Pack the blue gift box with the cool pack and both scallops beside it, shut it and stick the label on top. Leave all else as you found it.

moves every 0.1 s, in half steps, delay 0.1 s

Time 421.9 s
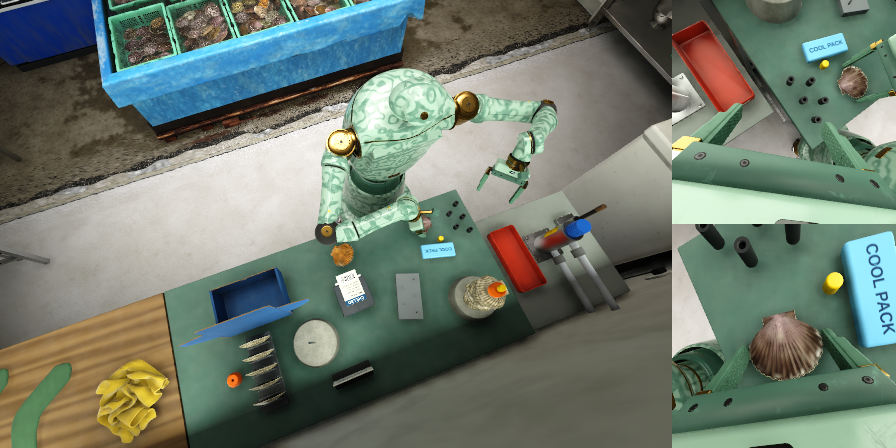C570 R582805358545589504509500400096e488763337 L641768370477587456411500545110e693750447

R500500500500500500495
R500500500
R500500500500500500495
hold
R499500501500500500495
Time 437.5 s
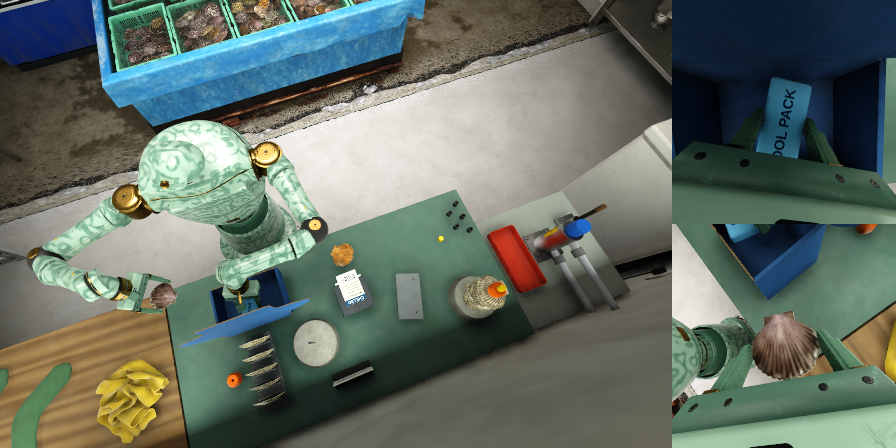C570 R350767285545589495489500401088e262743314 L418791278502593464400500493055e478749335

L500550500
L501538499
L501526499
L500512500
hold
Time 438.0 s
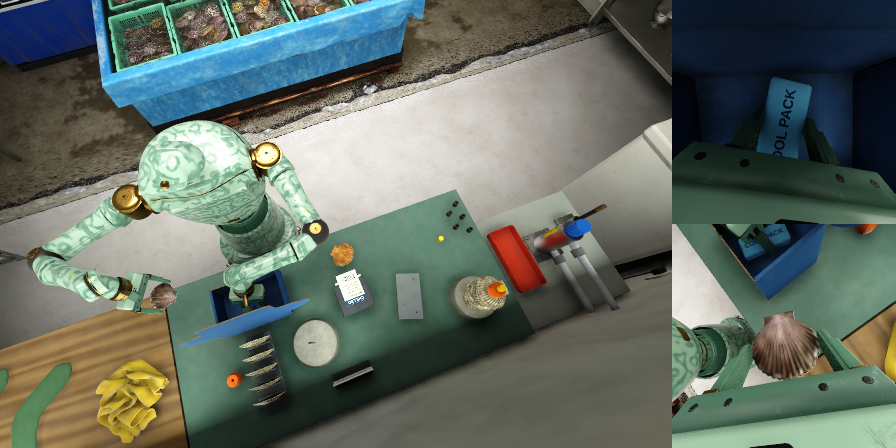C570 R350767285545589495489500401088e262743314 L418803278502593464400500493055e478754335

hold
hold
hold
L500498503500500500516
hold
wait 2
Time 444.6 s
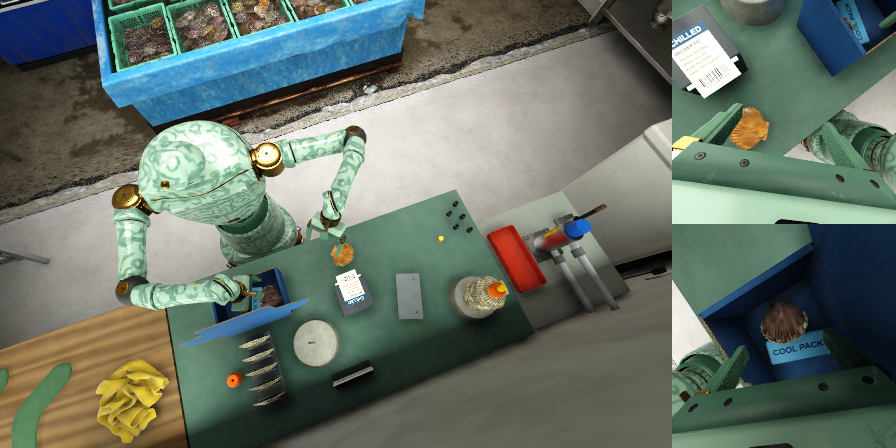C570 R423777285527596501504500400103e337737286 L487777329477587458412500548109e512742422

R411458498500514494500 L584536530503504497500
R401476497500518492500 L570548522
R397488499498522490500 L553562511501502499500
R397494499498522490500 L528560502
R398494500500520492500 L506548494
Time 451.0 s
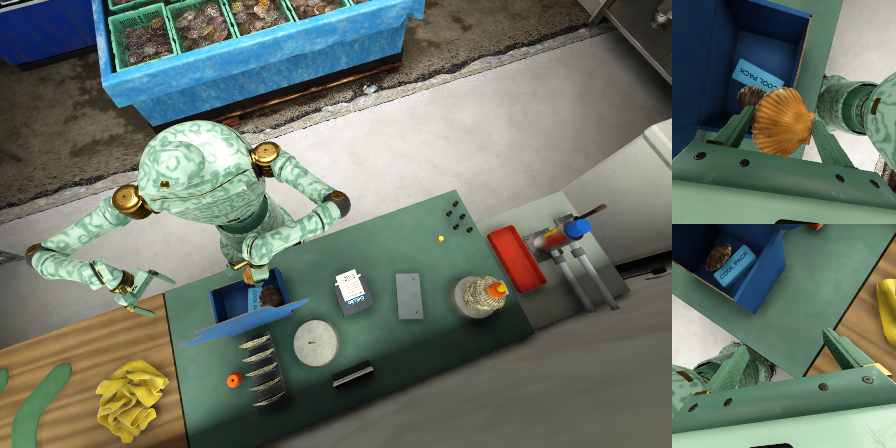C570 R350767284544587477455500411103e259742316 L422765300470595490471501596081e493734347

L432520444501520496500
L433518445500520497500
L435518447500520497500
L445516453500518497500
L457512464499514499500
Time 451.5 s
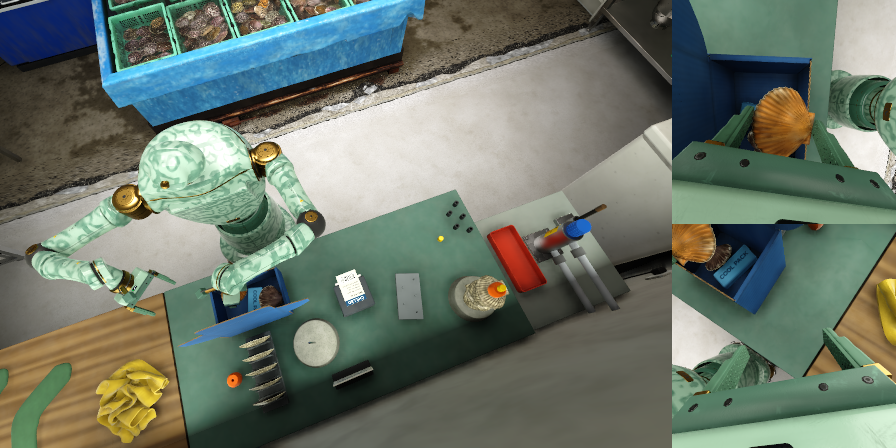C570 R349767284544587477455500411103e259742316 L404770285473596498491500600081e472732332

L478506479
L496502493
L501500501500500500500
L501498501
hold
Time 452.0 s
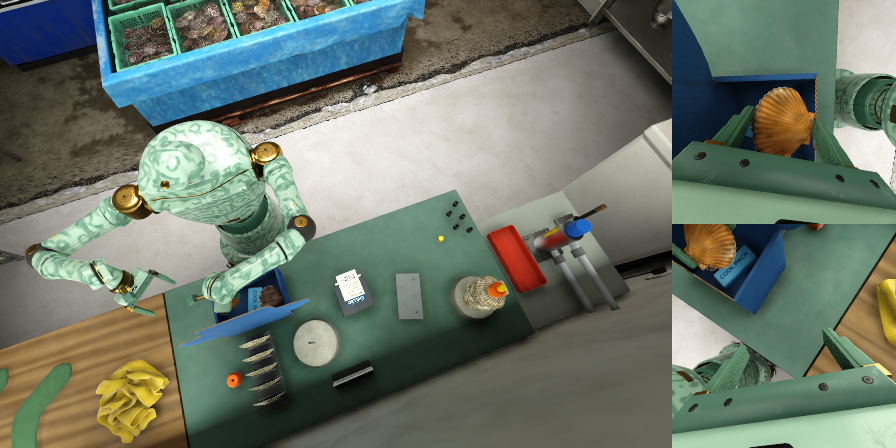C570 R350767284544587477455500411103e259742316 L401771282473596498493500600081e468732330

L501502499
L505518486
L511538474
L508558480
L505572491
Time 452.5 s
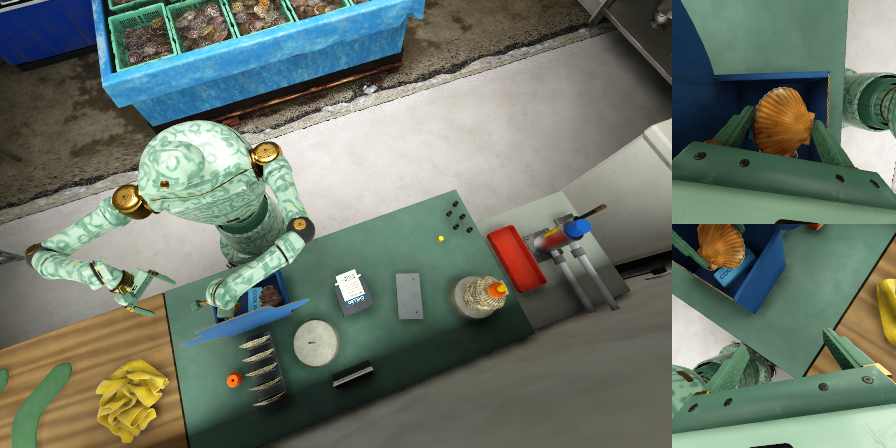C570 R349767284544587477455500411103e259742316 L402779278473596498493500600081e468737329

L501578499499498501500
L500576500
L500566503500500500500
L500554503
L500540503
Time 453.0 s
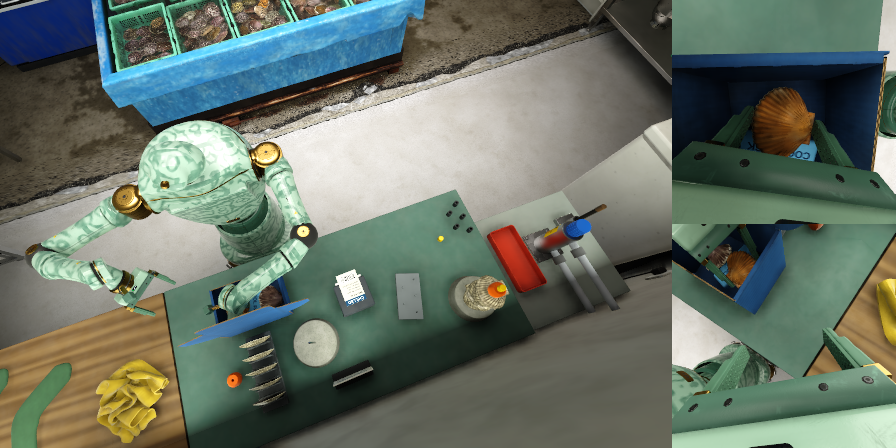C570 R350767284544587477455500411103e259742316 L403799278473596498493500600081e469748330

L500528503
L500514500
hold
hold
L500500503500500500513
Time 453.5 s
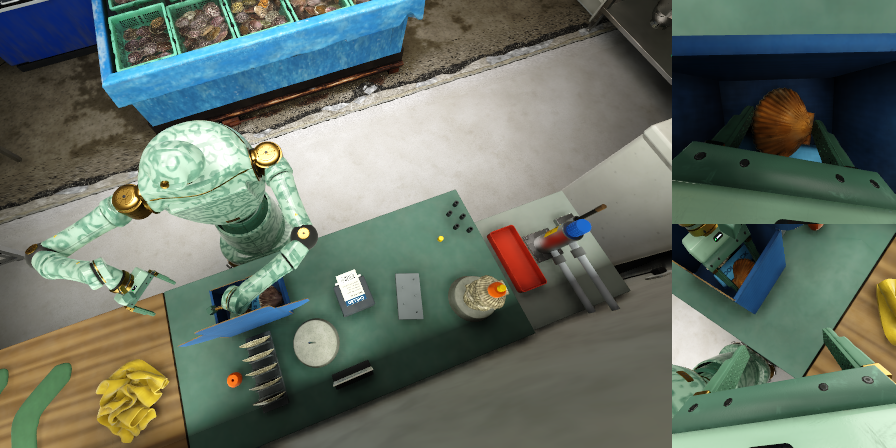C570 R349767284544587477455500411103e259742316 L403803278473596498493500600081e469751330

hold
hold
L500498500
hold
hold
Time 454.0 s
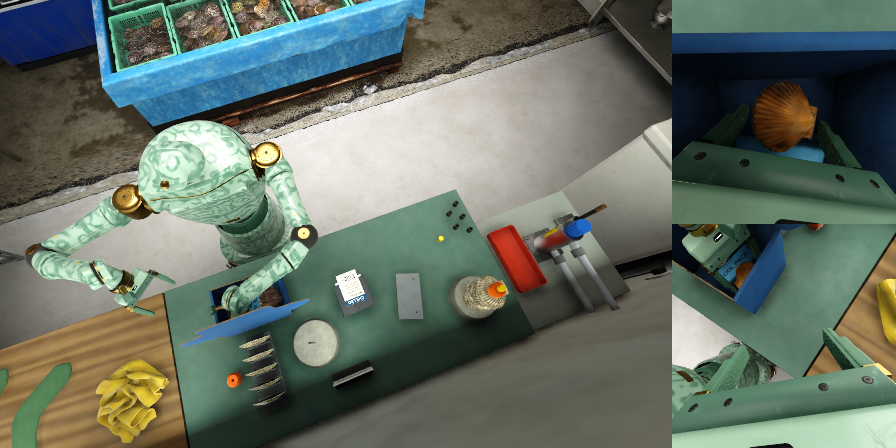C570 R350767284544587477455500411103e259742316 L403803278473596498493500600094e469751330

R511488486500490503460 L503468503
R522476468502480507460 L507434504
R529468458502472510460 L516414509
R533462451500468511467 L523404516
R535460448500466511500 L527398520
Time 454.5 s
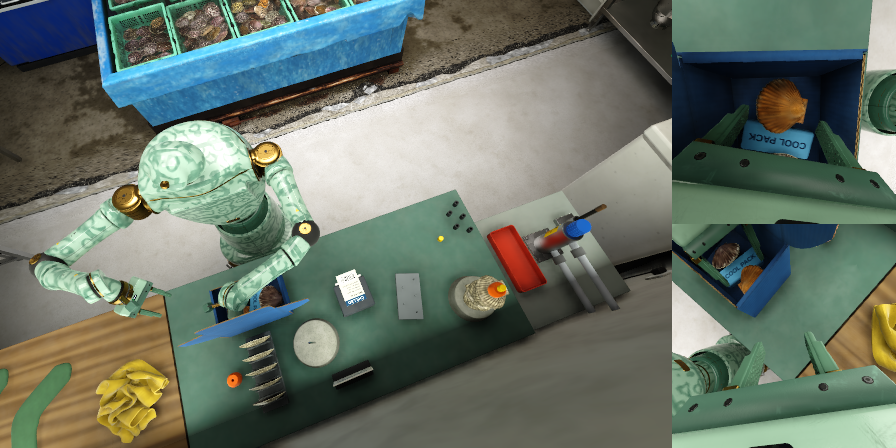C570 R355760275542590487474498404032e270740305 L406785280473596498493500600094e472740331

R535460448500466511500 L528398523499496504500
R535460448499466510500 L513396521499492510500e523460519
R537460447499466510500 L498394517498488514500e515470514
R532460445500466511500 L483394512495484520500
R532460445500466511500 L478392506494482521500
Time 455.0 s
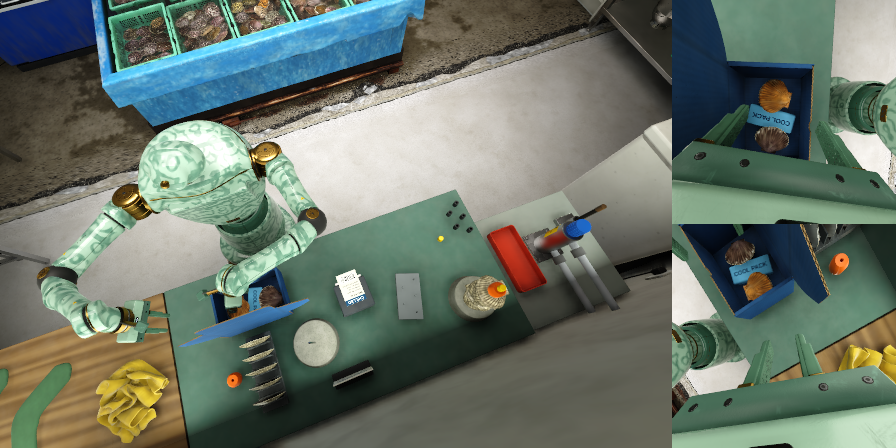C570 R365749260534594501506498400032e290729293 L408757285463593492484502599094e478729336

R535462445500466511500 L477390501495482523500
R535468448499468510500 L480392495495482523500
R537490458499476507500 L483392483494482524500
R536512471499486504500 L485394472492480523500
R521514484 L490398461492480523500
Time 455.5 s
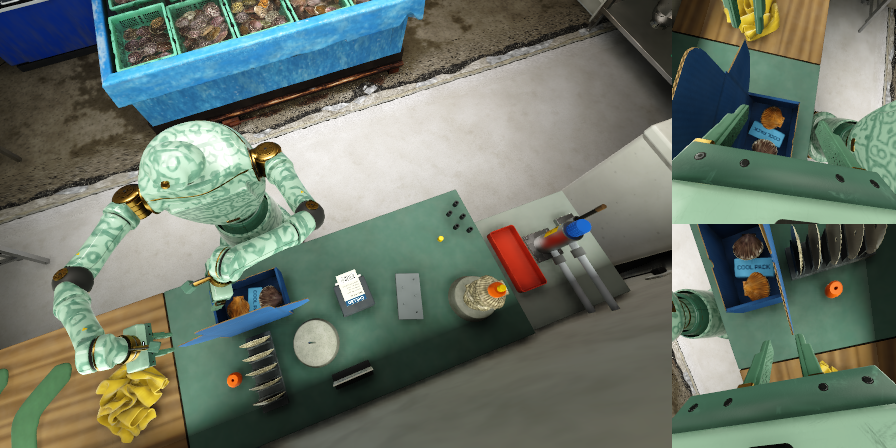C570 R375745247525596509531501405032e313718290 L403726282447582479466502594094e475720337

L494406448494482521500
R500500500497500500500 L504434426493486519500
L512468412495490514500
R500500500 L519498419
L517514439499496501500
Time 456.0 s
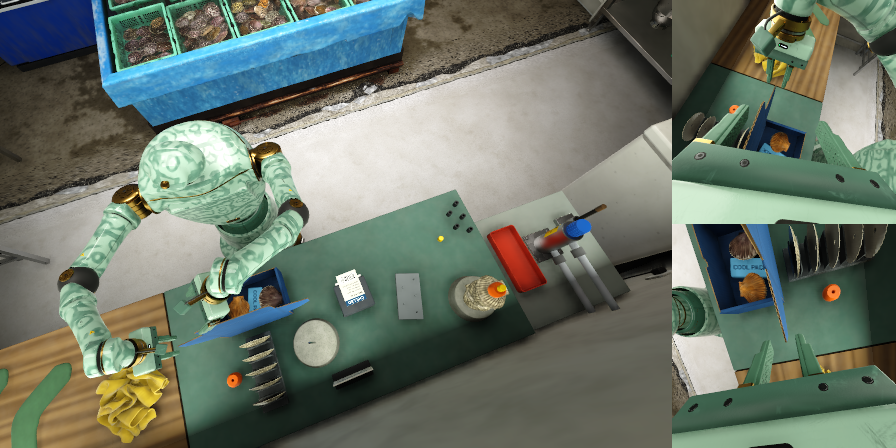C570 R376746246524597508532500405032e314719290 L405712262438572470456499590094e462713334

L509512467
L504506490
hold
hold
R506522503 L499522501499500501460
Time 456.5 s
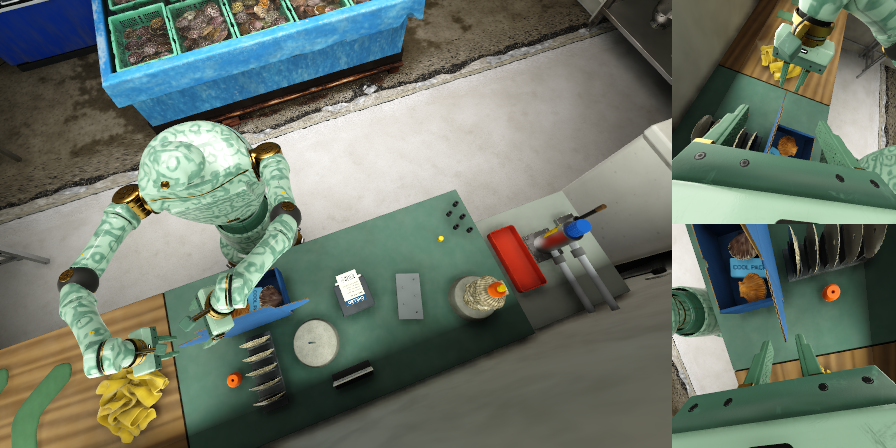C570 R376745247524597508532500405032e314718290 L406714258438572469454500589094e459713333

R511544503 L499542501499500501460
R514550502 L500548500500500500470
R511542503 L500540500
R504524504 L497524503
R500508503
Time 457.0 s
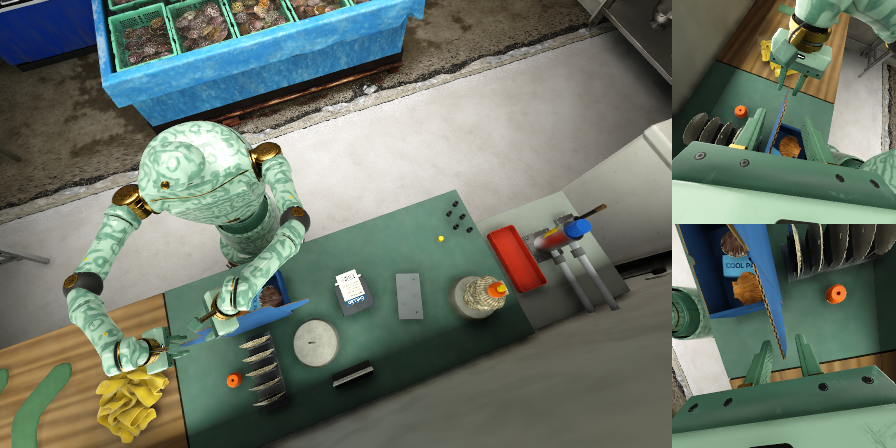C570 R379756247524597508532500405032e313725288 L406724258438572468454500589050e466721332

hold
hold
R501498501501500499468
hold
R499498501500500500500
L500498503
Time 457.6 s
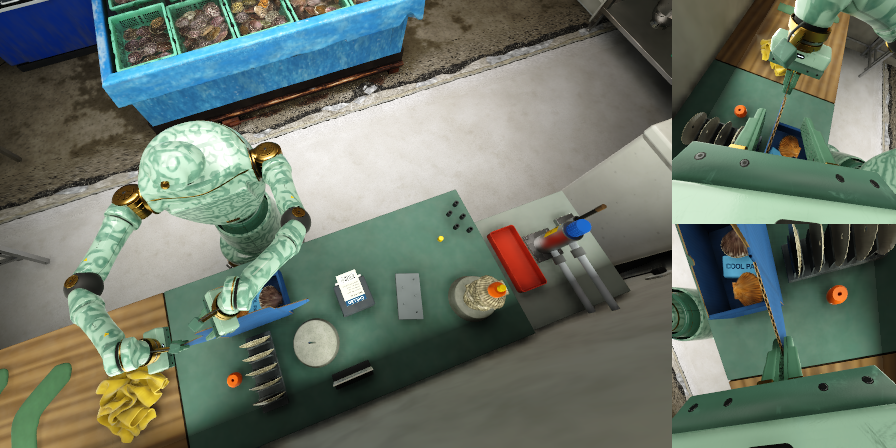C570 R379756247525596509532500405002e313725288 L406725258438572468454500589050e466721332

L498498514
L491500533
L486504547
L484508551e531528508
L484518551e530530509
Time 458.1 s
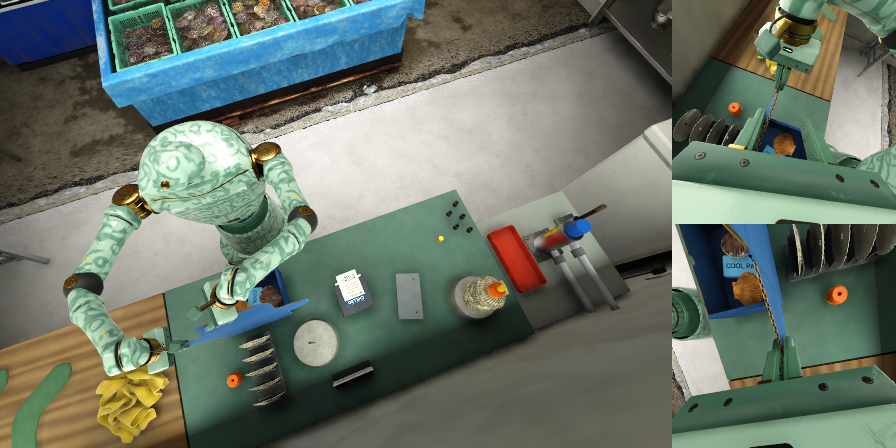C570 R379756247525596508533499406003e312726288 L403725266438572468454501589051e472725334

L484530549
L486542541
L489552529
L493556519
L495558514
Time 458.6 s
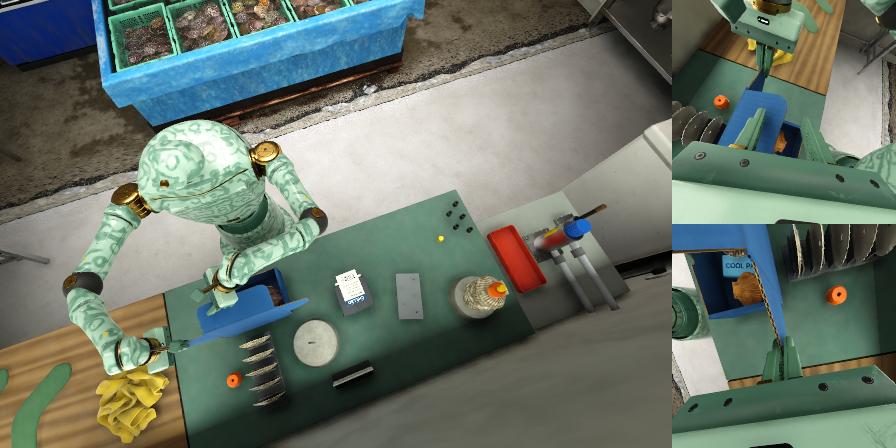C570 R379756247525596508532499405002e312725288 L400736275438571467454501589050e479734336

L497556506
L501552496
L511524497
L524480504
L539442512500500500500
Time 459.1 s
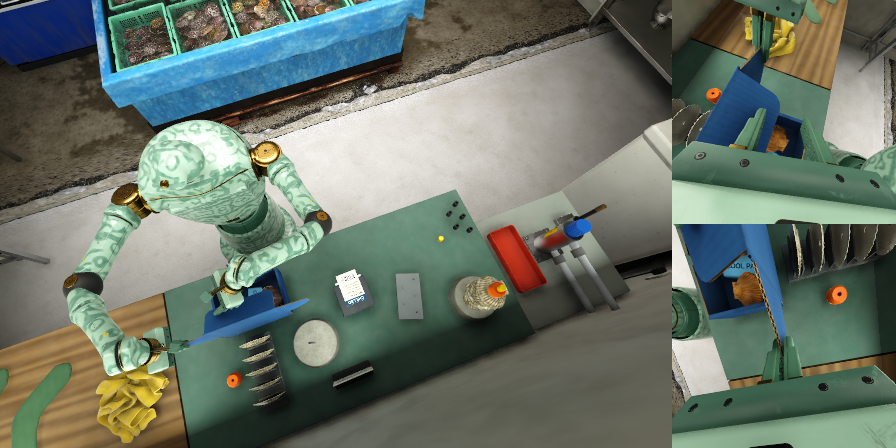C570 R379756247525596509532500405002e313725288 L403743276438572468455500589049e482738337

L549418516500500500500
L560418515503500497500
L574432515505502491500
L589458510507504484500
L602490503508506477500
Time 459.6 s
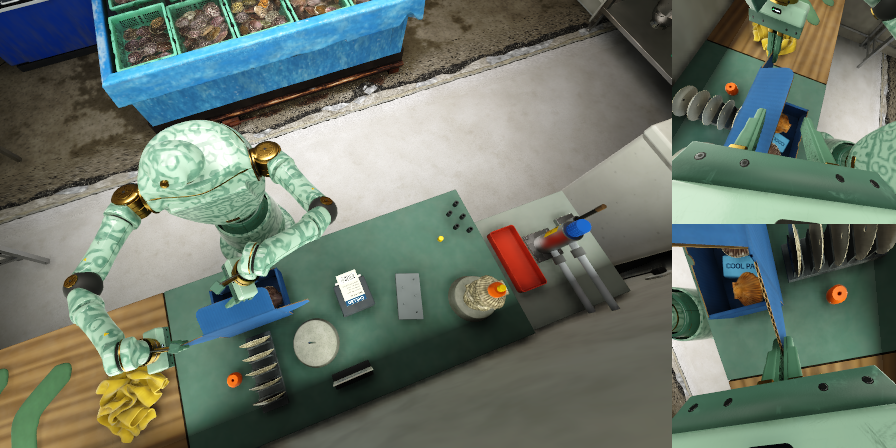C570 R379756247525596508532500405002e313725288 L421725279442576471456501590050e487724344

L607510497512508473500
L610518497513508471500
L612520496512508470500
L612520496512508470500
L609524496512508470500
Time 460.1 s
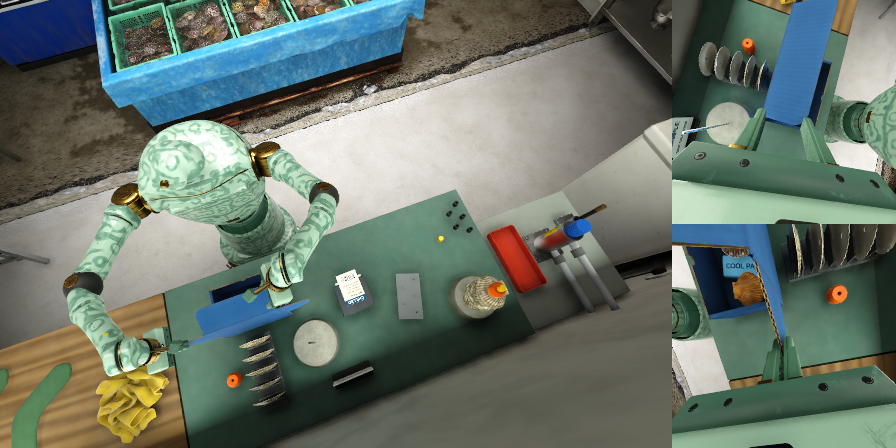C570 R379756247525596508532500405002e312725288 L452729278462591484463501593050e487713349

L602534500511508474500
L584548502508506480500
L561566505504502487500
L533576506
L510574504e533550506
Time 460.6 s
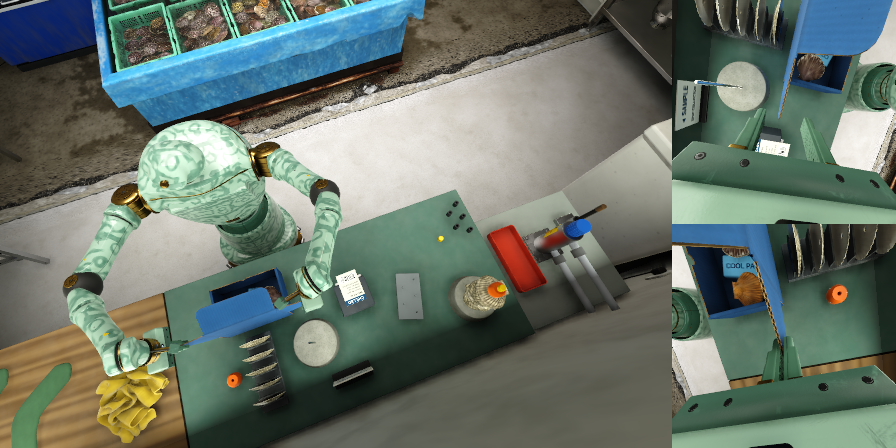C570 R379756247525596508532500405002e313725288 L471744279475596491467500594050e490716351

L494564500e523546502
L489556497e514538497
L490538499
L494516500
hold
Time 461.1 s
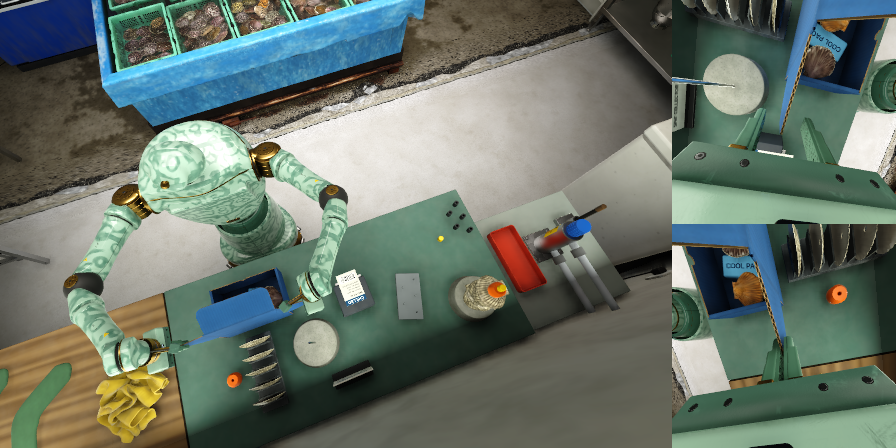C570 R379756247525596508532500405002e313725288 L469757278475596491467500594050e494725351

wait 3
R500498503
hold
hold
L499498501500500500460
L499498501500500500460
L500498503500500500460
L500500503500500500488
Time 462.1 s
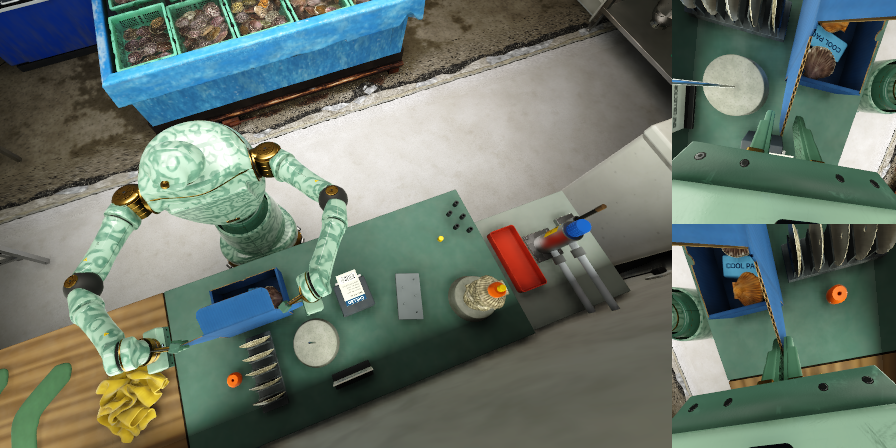C570 R379756247525596508532500405002e312725288 L469757278475596491467500594002e494725351

R500498503
hold
R499498507500506500500 L497500506500496500500
R498498514500516500500 L495498511500484500500
R496498521500526503500 L489498517501474499500
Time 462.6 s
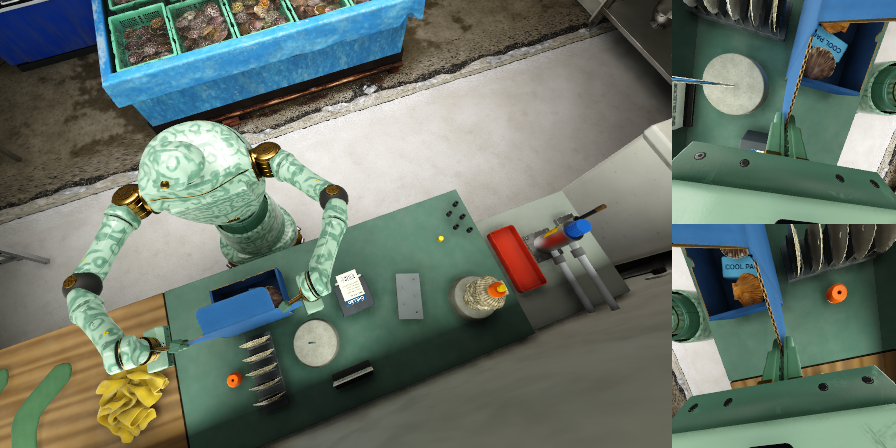C570 R378756248526596507526500403002e310726288 L469757279476596489462501592002e495725352

R498498526500532503500 L485498522501468499500
R498500528500536503500 L482498525501464499500
R499500530500538503500 L479498525501462499500
R502500530500538503500 L478498523501462499500
R504500528500536503500 L478500520500464500500
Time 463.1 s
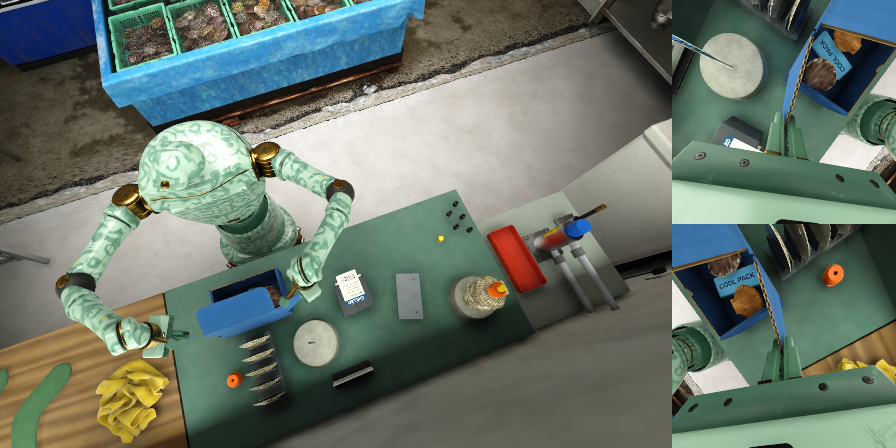C570 R378756255526596497492500400002e303729289 L465757285481597482432500574002e500728358

R505500530500536503500 L476500519500464500500
R506500528501538501500 L476498516500464500500
R511500527501538501500 L475498515501464499500
R511500527500536503500e508504497 L473498513500464500500
R512500525500536503500e513506495 L473500513500464500500
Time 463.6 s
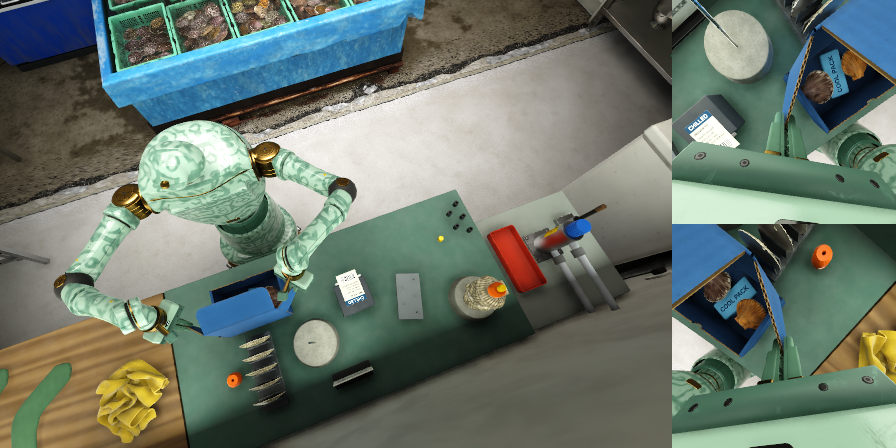C570 R380756262524596488457499410002e302730289 L460757289489597476411500545002e501729359

R515500525501536501500 L473500511500464500500
R516500524501536501500 L473498508500464500500
R518500522500536503500 L472498506500464500500
R519500521500536503500 L472500506500464500500
R520500519501536501500 L472500504500464500500
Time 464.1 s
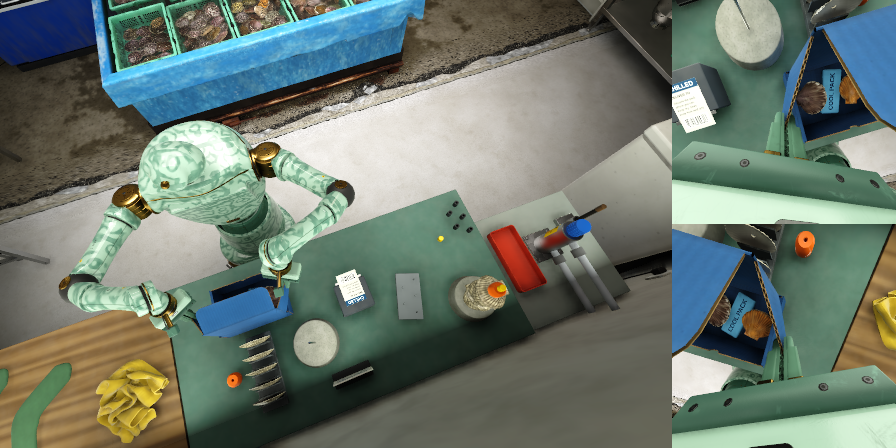C570 R384757267518596481428500431002e307730288 L453757291498597474401500511002e499728356

R520500519501538501500 L472500501500464500500
R520500516500536503500 L472500501500464500500
R522500515499536501500 L472500498499462499500
R522500515500536500500 L472500498499464499500
R519506518493532499500 L475506501493470499500
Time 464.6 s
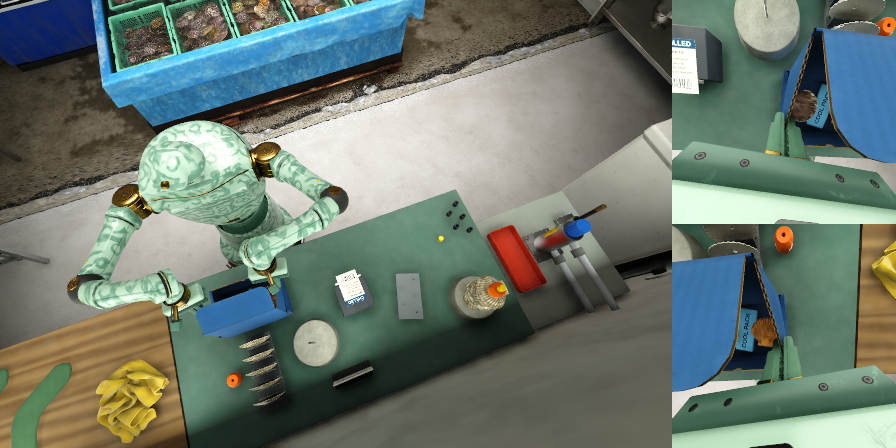C570 R390757272511596475408500461002e315728287 L445757291507596474403500475002e493726350

R510514521483524495500 L478514509483476495500
R504520525476514491500e494504500 L482520519474486492500
R498526526469506490500e480504501 L486526523469494490500
R494530524466502490500e479500502 L491530521466498490500
R492532523466500490500e482488505 L491532521466500487500e513504512
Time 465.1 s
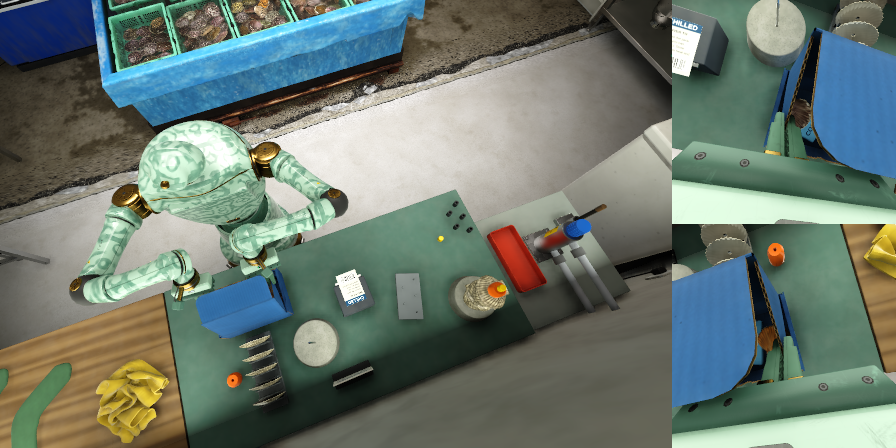C570 R391763278515585450404502473002e313729287 L441764295518585451407498462002e495730351

R492530520471498492500e489478506 L492528520470502488500e507486513
R493524516476498494500e497478506 L493524516476502491500e503482508
R496516510484500496500e503484503 L496514510486502495500e500488506
Le500492503
L499500501500500500500
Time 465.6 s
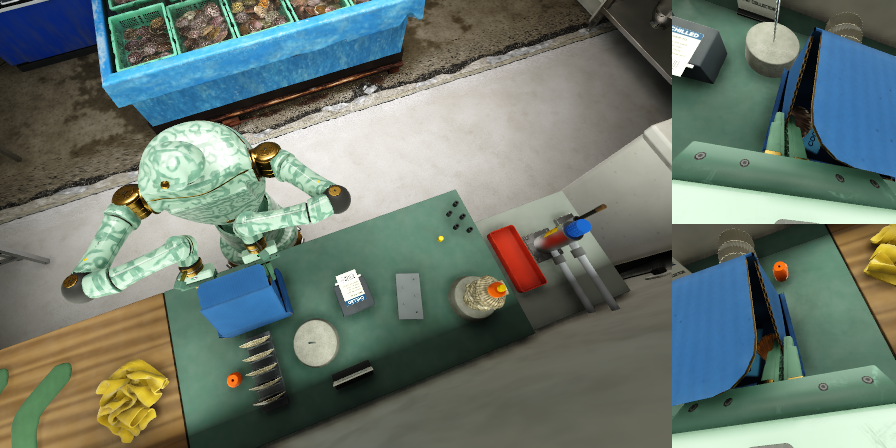C570 R389768281521573435404503472002e311725288 L440769298523573436407497463002e496727353

hold
hold
R499500501499500501530
hold
hold
hold
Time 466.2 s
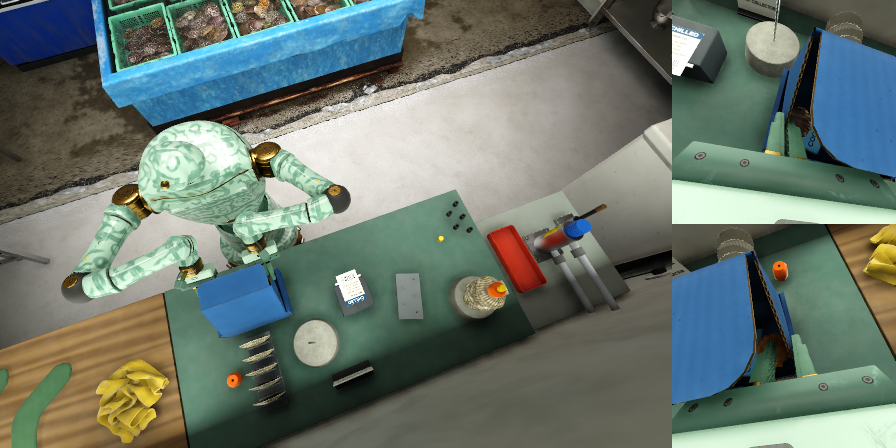C570 R389769281521573435404502472032e311725288 L440769298523573436407497463002e496727353

R496486510e500480506
R491464530e500452514
R486444550
R480430561
R483426556501496501500
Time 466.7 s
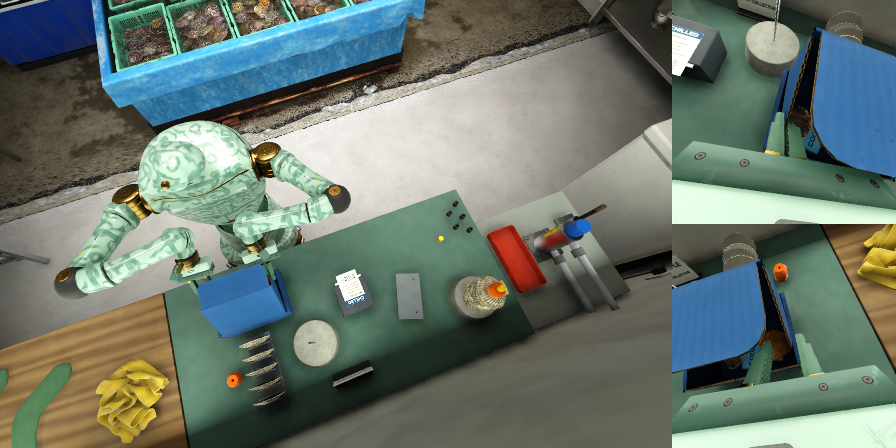C570 R387760289521573435404502472032e311714292 L440769298523573436407497463002e496728353

R491428538502484504500
R502440516502474504500
R508454494503466503500
R511464483504464504500
R512468481503464506500
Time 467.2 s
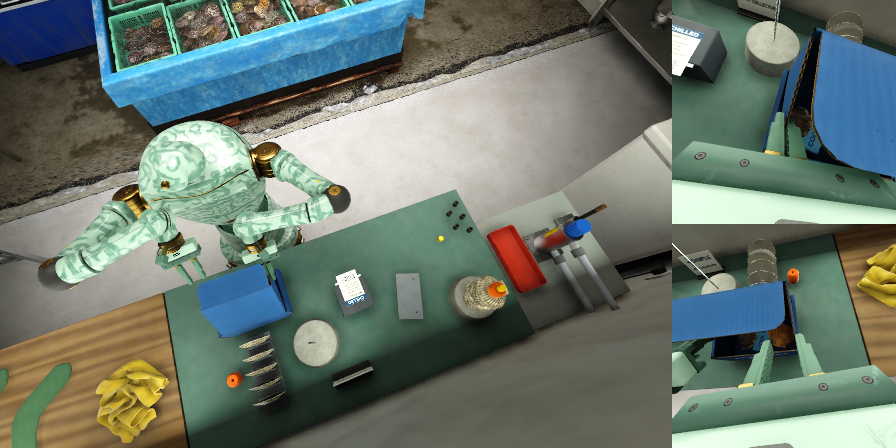C570 R387744294531575442412500452032e304712294 L440769298523573436407497463002e496728353

R512468481502464504500
R511468483501464501500
R511468483503464503500
R511468483502464504500
R512470484502464504500
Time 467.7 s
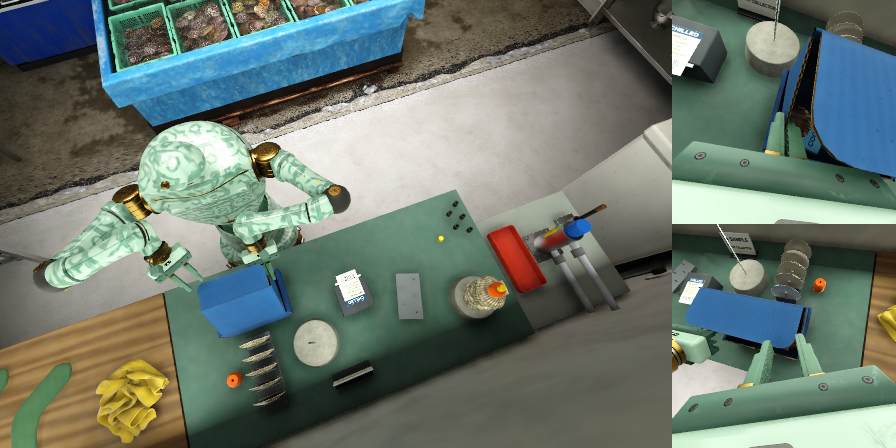C570 R390735289546578457434498425032e298716294 L440769298523573436407497463002e496727353

R515474484503464503500
R521484487503464503500
R529498489502464504500
R538508492502464504500
R542514493503464503500
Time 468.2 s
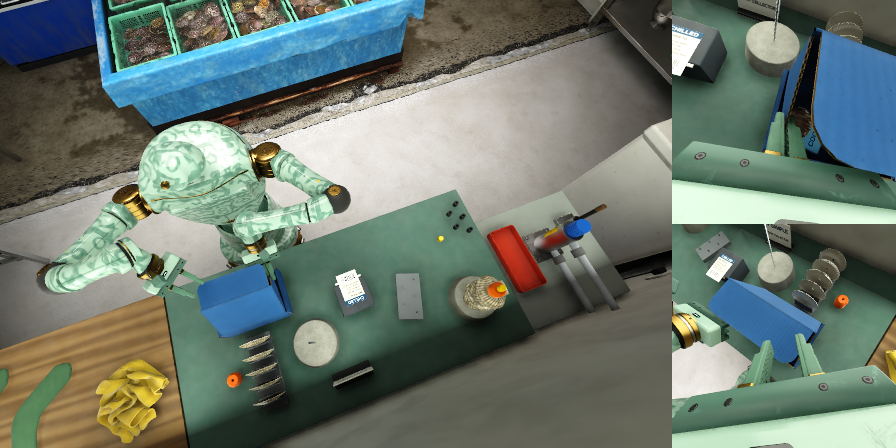C570 R396731285554581476463497407032e302719292 L440769298523573436407497463002e496727353

R544518492503464503500
R544520492502464504500
R544520495502464504500
R544518495503464503500
R539520493501466501500
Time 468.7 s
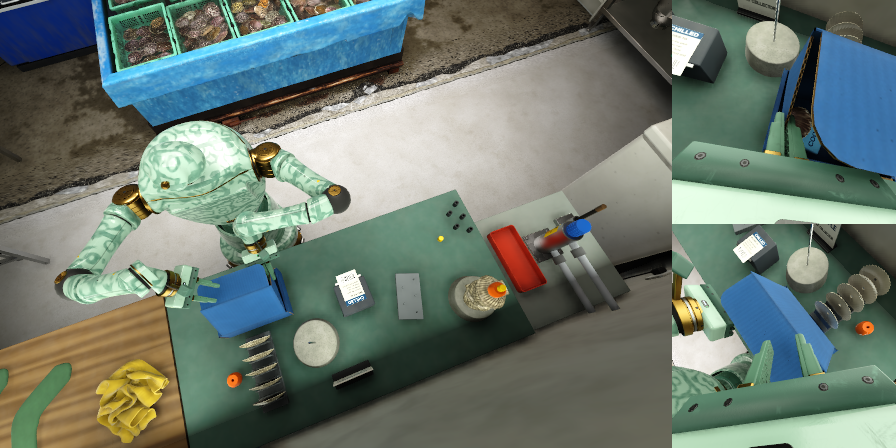C570 R408736282555583498497499400032e314722288 L440769298523574436407498463002e496727353

R535524495500468503500
R525528496500476503500
R513532501
R500528503
hold
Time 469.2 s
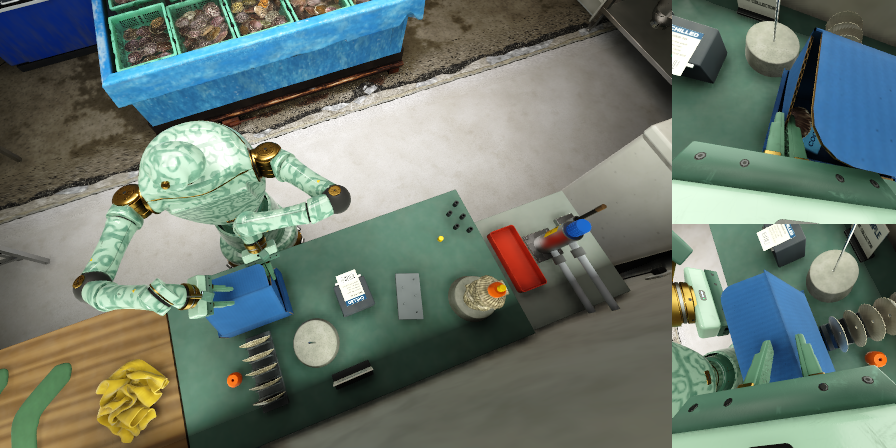C570 R415744281553584509518500402032e320726287 L440769298523573436407498463002e496727353

hold
R499502501
hold
L499498501500500500530
hold
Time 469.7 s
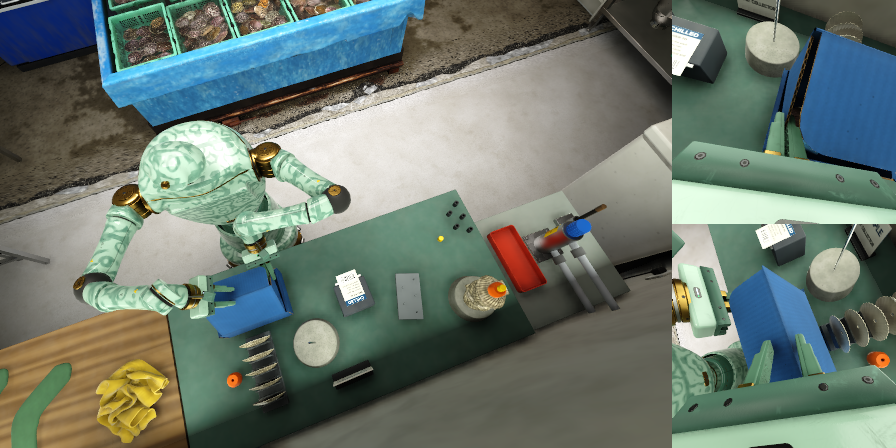C570 R415745281553584509518500402032e320726287 L440769298523573436407498463002e496727353

hold
hold
hold
hold
L497488511e497480506
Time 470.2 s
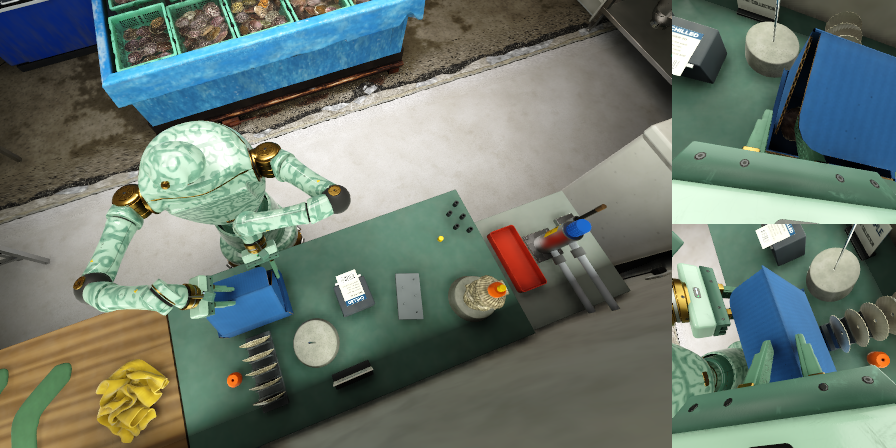C570 R415745281553584509518500402032e320726287 L440769298523573436407498463032e496727353

L491466530e492454512
R499500501500500500500 L483442550
R499502501 L478428561
R499502504 L473428560501506499500
R497504506 L472442547503518497500
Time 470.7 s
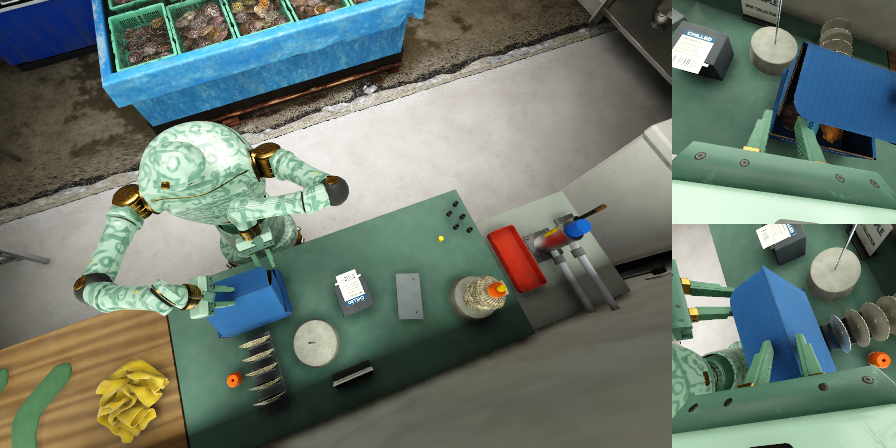C570 R415745282553584510518500402032e319726287 L436756310523573436407497464032e494714357

R497504506 L474462528504528498500
R497506506 L478480512506534500500
R497506506 L480490503506536500500
R497506506 L480494501504538498500
R497506506 L482494499504538498500
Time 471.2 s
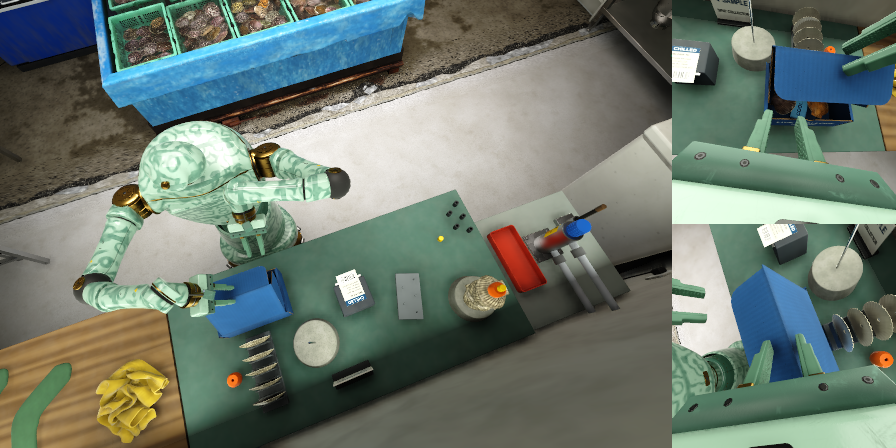C570 R415746283553584509518500402033e319727287 L429748315505575434400500492032e498716361

R497506506 L480494501504536498500
R497506506 L480494501504536498500
R497508506 L479496499504538498500e510532498
R497508506 L474500495504538498500e508534491
R499510507 L470506491504538498500e500524489
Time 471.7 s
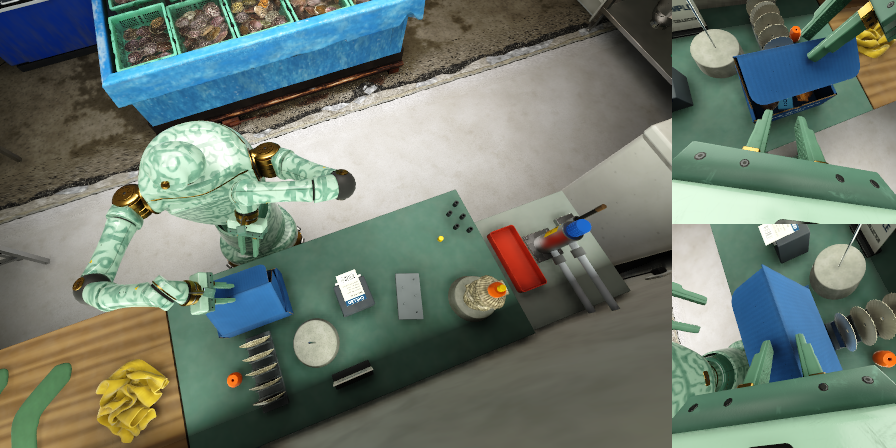C570 R414747285553584509518500402033e317728287 L424747315484578439404501528032e501724361

R497512509 L467508488504536498500
R496512507 L466510487504536498500
R497512506 L466512487504536498500
R497512506 L464512488504538498500
R497512509 L467516488504536498500
